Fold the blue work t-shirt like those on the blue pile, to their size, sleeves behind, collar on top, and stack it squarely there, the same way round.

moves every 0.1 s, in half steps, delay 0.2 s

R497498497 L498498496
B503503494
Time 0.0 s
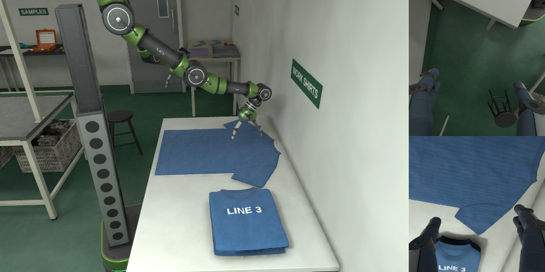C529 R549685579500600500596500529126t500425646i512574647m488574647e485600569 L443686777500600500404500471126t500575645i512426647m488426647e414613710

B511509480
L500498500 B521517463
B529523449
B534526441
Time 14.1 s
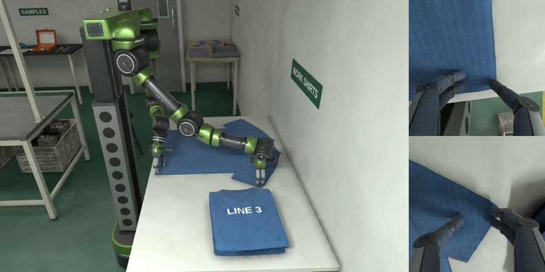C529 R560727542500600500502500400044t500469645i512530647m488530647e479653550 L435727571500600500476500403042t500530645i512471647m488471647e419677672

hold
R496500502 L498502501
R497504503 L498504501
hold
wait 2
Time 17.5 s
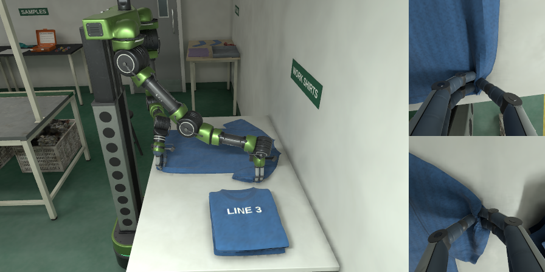C529 R560728547501600500502500400005t500489645i512509647m488514646e479654552 L436728575500600500476500403001t500508647i512490647m488491647e418677676

Rt500503500i500494499m500495500 Lt500484492i500512495m500511495
Rt500500499i500498499m500495500 Lt500473485i500520490m500519490
Rm500495500 Lt500466477i500526485m500526485
Rm500494500
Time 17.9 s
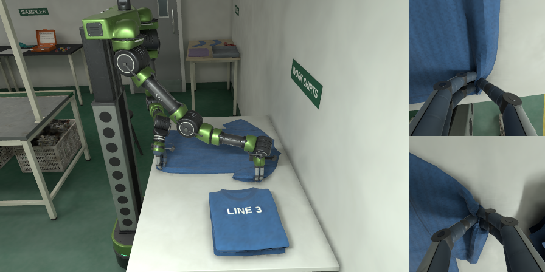C529 R560728547501600500502500400000t500492646i512506648m488509647e479654552 L436728576500600500476500403000t500508647i512492647m488492647e418677676

R496504502t500501500
Rt500501500m500494500 Lt500469479
Rt500508496i500493497m500494497
Rt500520489i500484492m500485492
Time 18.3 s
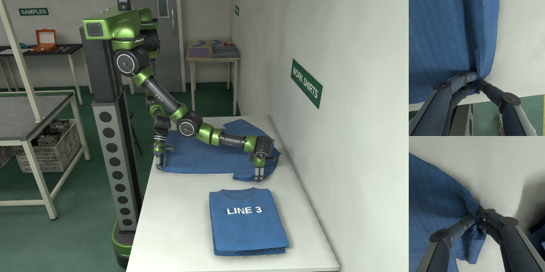C529 R560728547501600500502500400000t500490646i512505647m488505647e479654552 L436728575500600500476500403000t500505645i512492647m488493646e418677676

Rt500530481i500476486m500477486
Rt500531480i500475485m500476485
Ri500476486m500476486
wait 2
R497494508498500501500 L497500503
R497486517496500500500 L498498505498500501500
R497472528 L498494510494498501500
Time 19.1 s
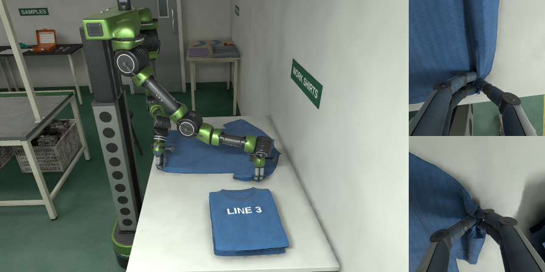C529 R560728547500600500502500400000t500492645i512503646m488504646e479654552 L436728575500600500476500403000t500505645i512492647m488493646e418677676

R497460537493500499500 L497490512492496502500
R495454542493500499500 L497486512492496502500
R496452544492500497500 L497484512492496502500
R496454544493500499500 L497484512491496500500
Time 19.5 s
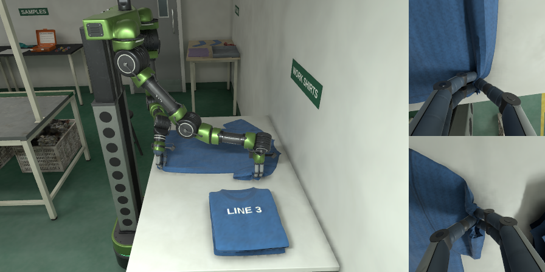C529 R560725550500600498502498400000t500492645i512503646m488504646e477656555 L436727576500600497477497403000t500505645i512492647m488493646e417677678

R498454543493500499500 L497484512491496500500
R499454545491500500500 L497486512492496502500
R499454545493500499500 L497486512492496502500
R497454546493500499500 L497486512492496502500
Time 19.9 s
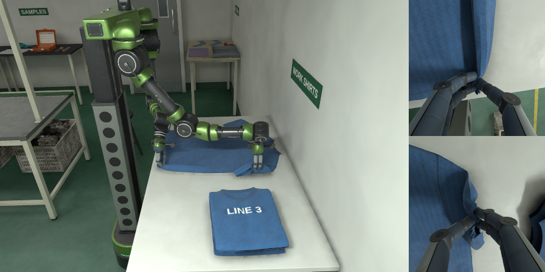C529 R560717557501600493502493400000t500492645i512503646m488504646e474659559 L436725578499600492479493402000t500505645i512492647m488493646e416677682

R496454544493498499500 L498486514491496500500
R497454546491498500500 L498486514491496500500
R497454546491500500500 L498486514491496500500
R498456547493500499500 L498488514492496502500
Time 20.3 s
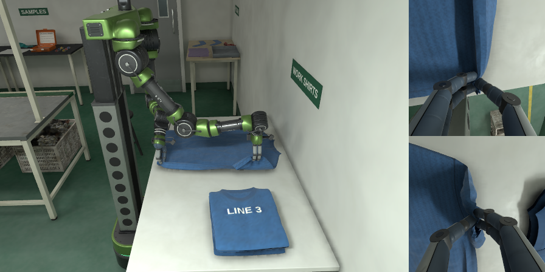C529 R560709565502599488502488401000t500492645i512503646m488504646e473660563 L436722580499599488482488402000t500505645i512492647m488493646e415677687

R498458547493500499500 L497488512492496502500
R498458547493500499500 L497488512492496502500
R498458547493500499500 L498488514492496502500
R498460549492500497500 L498486514491496500500
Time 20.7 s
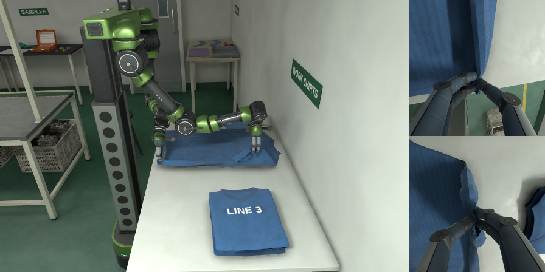C529 R559702572503599484502484401000t500492645i512503646m488504646e473660567 L436720582499598483484483403000t500505645i512492647m488493646e413677691

R497460552492500497500 L496488515491496500500
R497462552493500499500 L496488515491496500500
R497466550493500499500 L498490514492496502500
R496478535 L498494510
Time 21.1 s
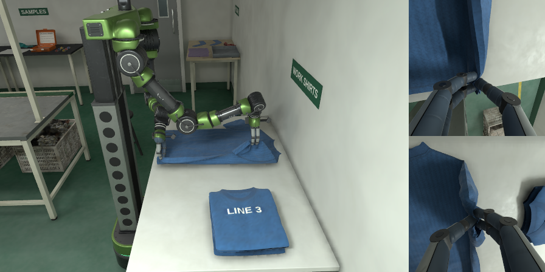C529 R559695581504598479502479402000t500492645i512503646m488504646e474659571 L436718584499597478487478403000t500505645i512492647m488493646e412676695

R498488519 L498496505
hold
hold
hold
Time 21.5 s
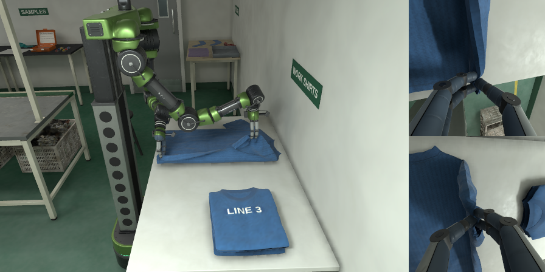C529 R559691587504597476502476403000t500492645i512503646m488504646e475659575 L435717586498597474488474404000t500505645i512492647m488493646e410675699

hold
hold
hold
hold
hold
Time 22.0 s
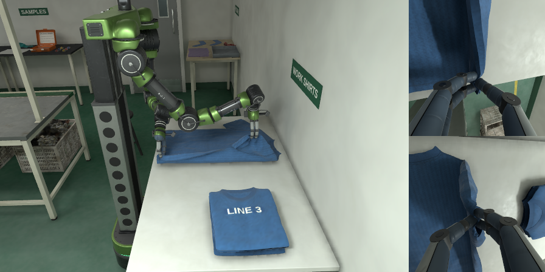C529 R559691587504597476502476403000t500492645i512503646m488504646e475659575 L436717586498597474488474404000t500505645i512492647m488493646e410675699

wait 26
R498500519496500500500 L498496505497498499500
R498502538493500499500 L498494510494496501500
R498510554493498499500 L497494517492496502500
R497516556493498499500 L496496520492496502500
R497524556493500499500 L496500520491496500500
R496528554492500497500 L497502517491496500500
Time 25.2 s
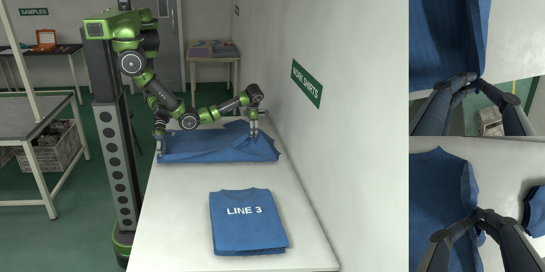C529 R559691592505596473502473404000t500492645i512503646m488504646e475658578 L435716587498596472490472405000t500505645i512492647m488493646e409674701

R496532553492500497500 L497504517491496500500
R495534551492500497500 L497504517492496502500
R497536550493500499500 L497506517492496502500
R498536549493500499500 L497506517492496502500
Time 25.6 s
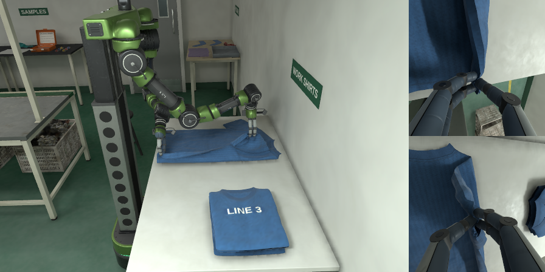C529 R559696601505595469502469405000t500492645i512503646m488504646e475658582 L435716590499594467492467406000t500505645i512492647m488493646e407673706

R498536549493498499500 L497508517491496500500
R498538547493498499500 L498508514491496500500
R495538546493500499500 L498510514491496500500
R495538546492500497500 L498510514492496502500
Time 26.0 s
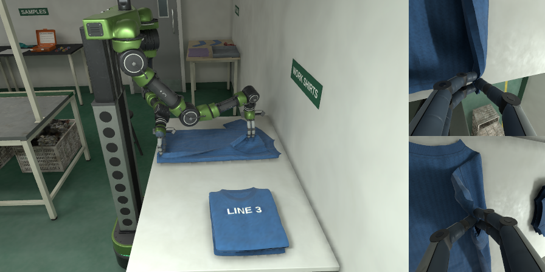C529 R559703610506593464502464407000t500492645i512503646m488504646e475657587 L435717593499592462495462408000t500505645i512492647m488493646e405671711

R497538546494500496500 L496510515492496502500
R497540546492500497500 L496512515492496502500
R497542546493500499500 L497512512492496502500
R497542546493500499500 L497512512492496502500
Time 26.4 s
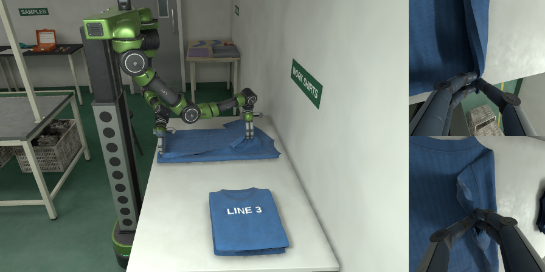C529 R559709618507591460502460408000t500492645i512503646m488504646e475655592 L435719596500590457497457410000t500505645i512492647m488493646e402669715

R498540543495498498500 L497510512491496500500
R497540541495498498500 L497510512491496500500
R496534535495500498500 L496510511494496501500
R497526528495500498500 L497508508496496500500
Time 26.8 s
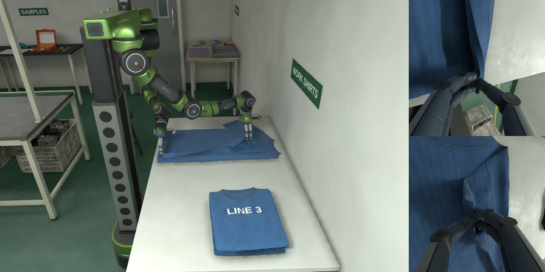C529 R558717626507589456502456410000t500492645i512503646m488504646e477652597 L435721598500588453499453412000t500505645i512492647m488493646e400667718

R499514516
L498502501
hold
hold
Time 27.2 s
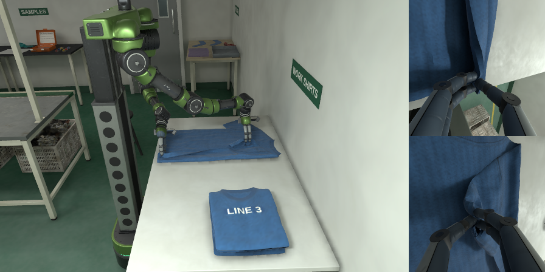C529 R558722631508588453502453412000t500492645i512503646m488504646e479648601 L435722600501587450501450413000t500505645i512492647m488493646e399666720

hold
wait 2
L497500495
R498498496
hold
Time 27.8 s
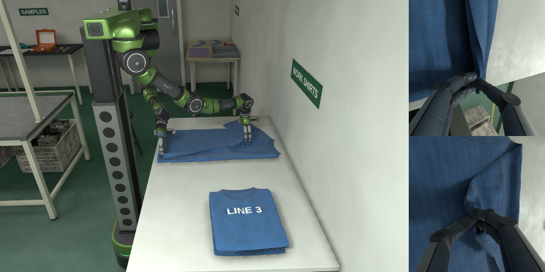C529 R558722631508588453502453412000t500492645i512503646m488504646e479648601 L435723600501587450502450413000t500505645i512492647m488493646e399666720

hold
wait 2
R496498502t500529481 L496498502t500470479i500525486m500524486
R497498503t500518489i500488492m500487492 L497498503t500481488i500515492m500514492
R497496508t500495498i500510499m500509499 L498496505t500505497i500495498m500494498
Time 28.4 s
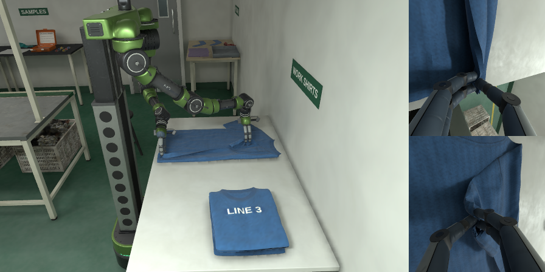C529 R558722631508588453502453412000t500492645i512503646m488504646e479648601 L435723600501587450502450413000t500505645i512492647m488493646e399666720

R497494508t500479501i500520500m500523500 L498496505t500523500i500480500m500479500
R497494508t500475502i500527501m500527501 L496496506t500527501i500477500m500477501
R496496506t500479502i500523501 L496498506t500524502i500480501m500480501
R496496506t500491501i500512501m500510501 L498498505t500510500i500491500m500491500
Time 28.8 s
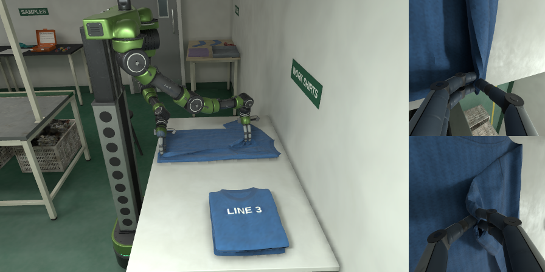C529 R558722632508588453502453412005t500488643i512509645m488511645e479648602 L435722601501587450501450413005t500510643i512488645m488488645e398666721

R496496506t500498500m500502500 L498496505t500502500i500498500m500498500
R497496508 L499496507t500498500
R497496508 L499496507
R497496508 L499498507
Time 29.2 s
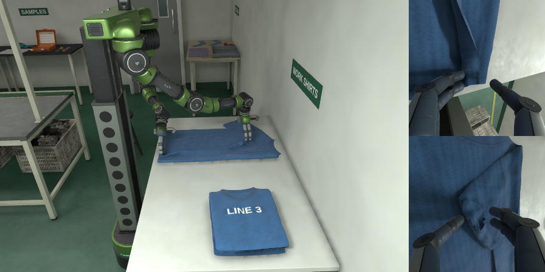C529 R558721634508588453502453412046t500468646i512530646m488531647e480647603 L434722602501586450502450414045t500532645i512470646m488470646e397665721

R499496507 L496498506
R499496507 L496498506
R497496508 L498496505
R497496508 L498496505
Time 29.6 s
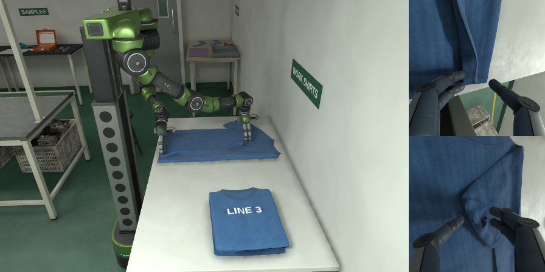C529 R558721635508588453502453412045t500468645i512530647m488530647e480646604 L434721603501587450502450414042t500530645i512470646m488471646e396664722

R496494506 L498496505
R497496503
hold
hold
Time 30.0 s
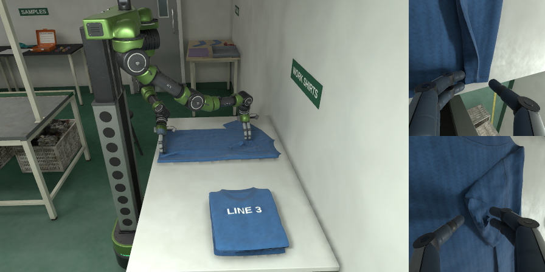C529 R558721637508588453502453412045t500468645i512530647m488530647e480645605 L434721605501587450502450414042t500530645i512470646m488471646e395664723

hold
R499498494507498501500 L497500495507500501500
R499496487515496504500 L497500493516500501500
R498496481525494506500 L497498488527502501500
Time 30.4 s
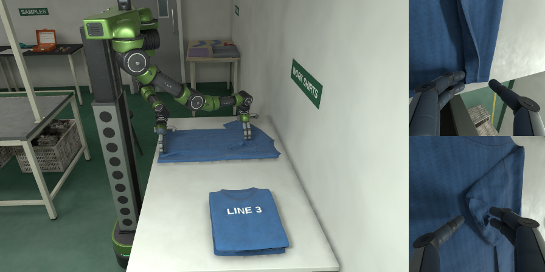C529 R558721637508588453502453412045t500468645i512530647m488530647e480645605 L434721605501587450502450413042t500530645i512470646m488471646e395664723

R498496477532492507500 L498498486535500499500
R499498474537490509500 L500498487541500499500
R498496477540490510500 L500500487544498500500
R499496478540490510500 L501500488545498501500
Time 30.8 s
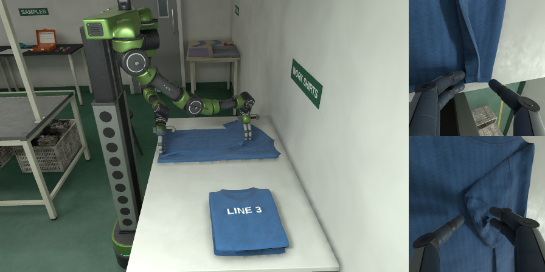C529 R558720635507594467507466406045t500468645i512530647m488530647e479649600 L434721604500593464501464407042t500530645i512470646m488471646e399666720

R497498479539490508500 L500500491544498500500
R500496480539490508500 L498500492542500500500
R499498483538490507500 L499502494540500501500
R500504485532490507500 L498506496536500501500
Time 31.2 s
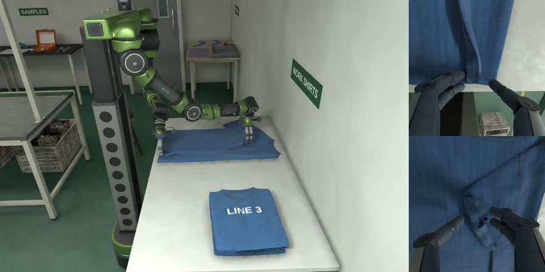C529 R558720632502599490514490402045t500468645i512530647m488530647e478653591 L434721602500599489502489401042t500530645i512470646m488471646e407672710

R497512488527492505500 L498508496529500500500
R498516490520492504500 L497514499522500499500
R497520493517494503500 L498516501517500499500
R497518495514494502500 L498516501513500500500
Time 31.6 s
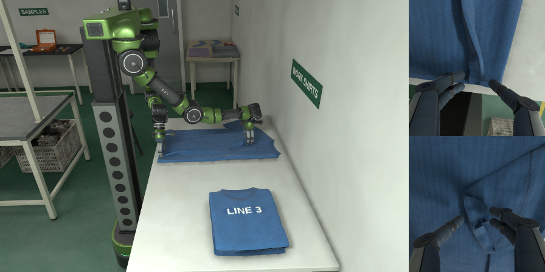C529 R558721630499600509520509402045t500468645i512530647m488530647e479654586 L434722602500600509502509400042t500530645i512470646m488471646e412675699

R497516499510496502500 L498512501509500500500
R495508509507498501500 L498506510506500499500
R492502521 L497502517
R490500531 L497500523
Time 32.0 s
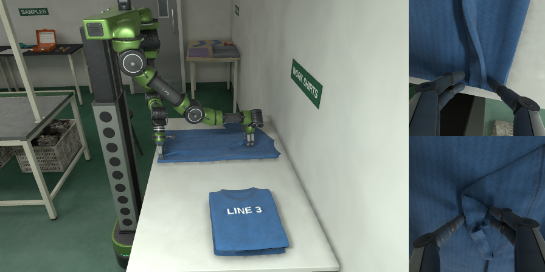C529 R558725629496599516522516404045t500468645i512530647m488530647e481652584 L434725603500599516502516401042t500530645i512470646m488471646e413676694

R490498535 L496500526
R490498535 L497500528
R492498535 L499500527
R489498534 L498498525
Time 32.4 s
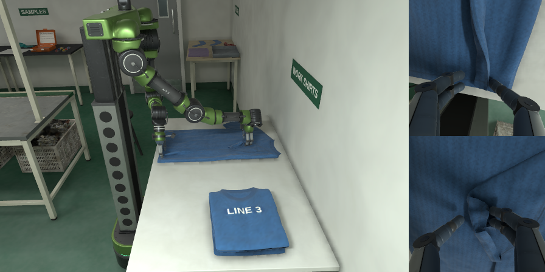C529 R556725634496598517522518404045t500468645i512530647m488530647e481652586 L434725607500598517502517402042t500530645i512470646m488471646e413676697

R491498533 L498500525
R488498532 L498498525
R489498534 L498498525
R489498534 L498498525
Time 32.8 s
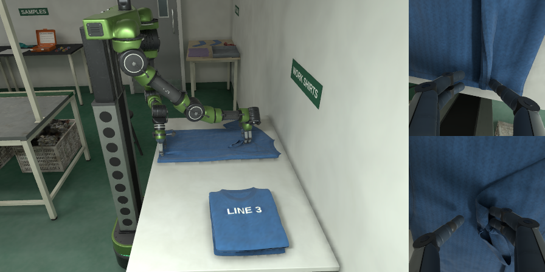C529 R555725640496598517522517404045t500468645i512530647m488530647e481651588 L434725611500598517502517402042t500530645i512470646m488471646e411675701

R491498533 L498500525
R491496533 L496498526
R491496533 L496496526
R489494534 L496494526
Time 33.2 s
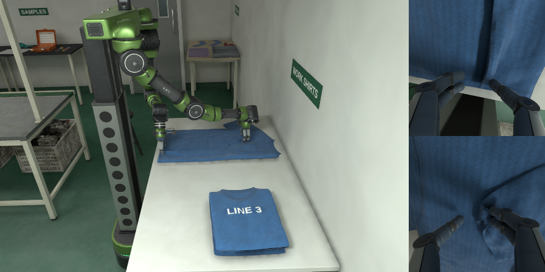C529 R554725646496598517523517404045t500468645i512530647m488530647e481651591 L434725616500598517502517402042t500530645i512470646m488471646e409673705

R490494535 L498494525
R490492535 L499492522
R491492533 L499490522
R489490529 L498488519
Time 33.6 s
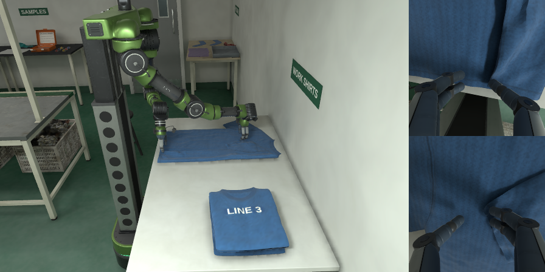C529 R552724652496598517522517404045t500468645i512530647m488530647e481650594 L434724620500599517502517401042t500530645i512470646m488471646e408672709

R490488527 L497484517
R491482524 L497482517
R492476521 L498478514
R493470519 L499476512
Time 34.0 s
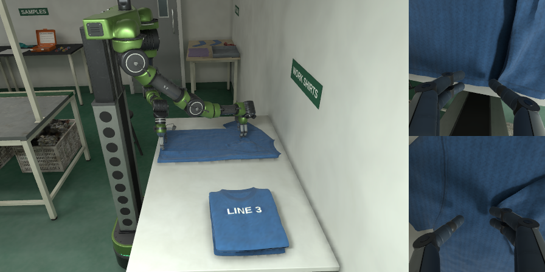C529 R551723657496598517522517404045t500468645i512530647m488530647e480649596 L434722624500598517502517402042t500530645i512470646m488471646e406671712

R493468514 L498476510
R495474509 L498482505
hold
L498496501
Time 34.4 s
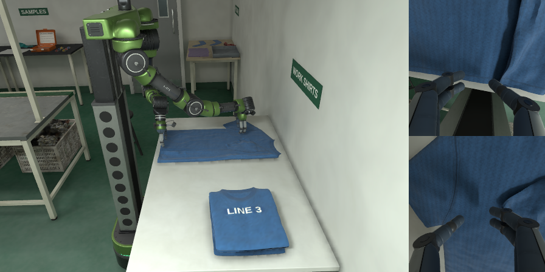C529 R550718661496598517522517404045t500468645i512530647m488530647e479650598 L434718626500599517502517401042t500530645i512470646m488471646e405670714

hold
R497498499
R497498499
R494496492497500499500t500502500i500498500m500498500 L503498505t500498500i500501500m500501500
R487492477497502497500t500508498i500494499m500494499 L512496517497500499500t500495499i500504499m500504499
R477486455493502494500t500503500i500497500m500497500 L529494535494498496500t500498500i500501500m500501500
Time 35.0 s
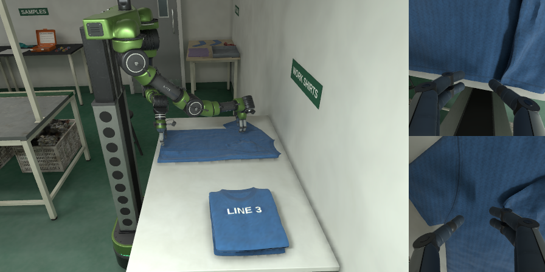C529 R550717661496598517522518404045t500468645i512530647m488530647e479650598 L434717626500598517502517402042t500530645i512470646m488471646e405670714

R465480434492504493500t500509498i500493499m500493499 L546492552492498493500t500501500i500501500
R456476423489506490500t500498501i500501500m500501500 L556490564491498491500
R449476418489506490500t500497501 L563488570491498489500
R444476422487506491500 L565488569489498490500
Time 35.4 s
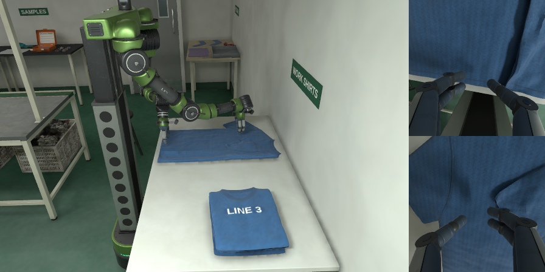C529 R547715655499599514522514403035t500474645i512526646m488526646e473656594 L438716631501599515502514401038t500527645i512472646m488473646e398667717

R442478426487506491500 L568488568489498490500
R439482434487506491500 L569488565491500489500
R438486441487506491500 L573488563491500489500
R434488447490504492500 L574488561491500489500
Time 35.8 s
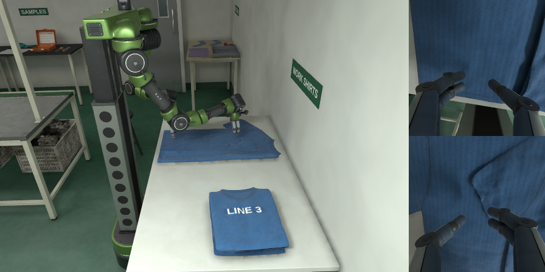C529 R538711642506600507519506402039t500471646i512527646m488527646e460666586 L450715643506599508504508400040t500529645i512472646m488472646e379663711

R430490453 L576488560491498491500
R425492455 L577488557493498490500
R418492456498498501500 L578488554498498490500
R413492459 L580488549500498491500
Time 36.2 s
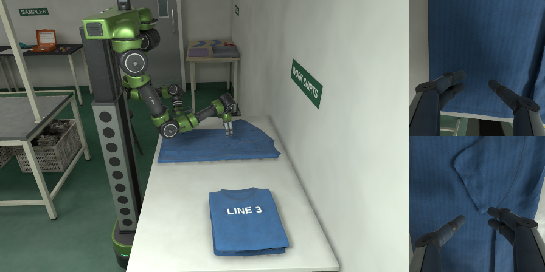C529 R528709632511599501516499401039t500471646i512527646m488527646e447672581 L462713653512599501505501400040t500529645i512472646m488472646e371665691

R407492461 L583488546500498491500
R405494465498498501500 L584488543500500491500
R401494466 L585488542500500491500
R403496470 L587488541502498490500
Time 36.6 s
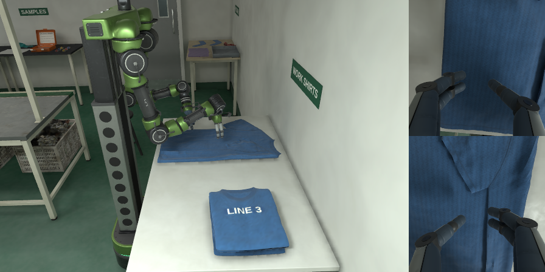C529 R513708625511599500517499401039t500471646i512527646m488527646e434676575 L476711662517599500506499400040t500529645i512472646m488472646e381670679

R402496474500498500500 L588488539502498490500
R405496480 L586488540500498491500
R407496483501498502500 L586488540500500491500
R412498490499498503500 L585486542500498491500
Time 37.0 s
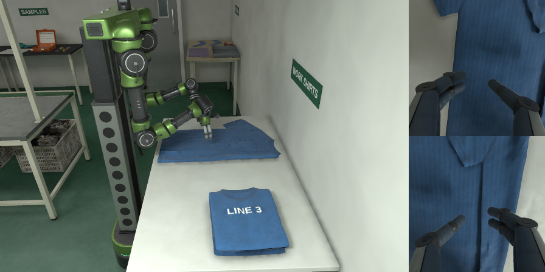C529 R497707619511599500518498402039t500471646i512527646m488527646e419677569 L492709669522597500506499400040t500529645i512472646m488472646e395675677

R415498497499496503500 L584486543500500491500
R417500507499496503500 L583484546500500491500
R420500517500496504500 L581484547501500493500
R422502527500496504500 L580482549503500492500
